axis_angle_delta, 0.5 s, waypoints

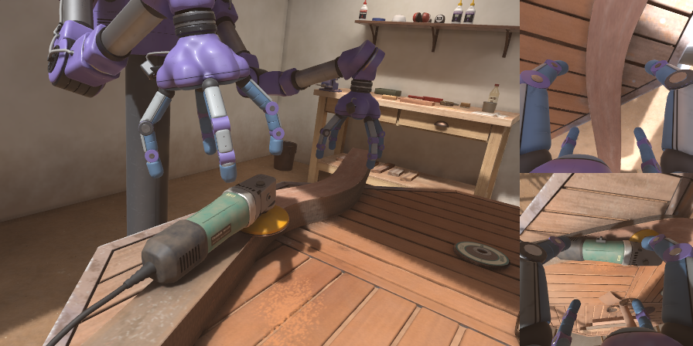R 697 -445 234, 20 11 -97, 63 75 21, 169, tips 0 -95 178, 94 0 179, 0 94 179, -95 0 179. L 680 181 134, 1 0 -100, -57 -82 0, 181, tips 0 101 179, 100 0 179, 0 -99 179, -100 1 179. Camera 1076 -898 398, -52 80 -30, 82 57 9

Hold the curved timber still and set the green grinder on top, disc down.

right rotation: 0.59 0.76 0.28 0.2; gripper: 17.0; thumb: 0.0 0.0 0.0; index: 0.0 0.0 0.0; middle: 0.0 0.0 0.0; ring: 0.0 0.0 0.0
left position: 0.0 0.0 1.7; rotation: 0.03 1.00 0.02 0.5; gripper: 18.0; thumb: 0.0 -0.1 0.0; index: 0.0 0.0 0.0; middle: 0.0 0.0 0.0; ring: 0.0 0.0 0.0
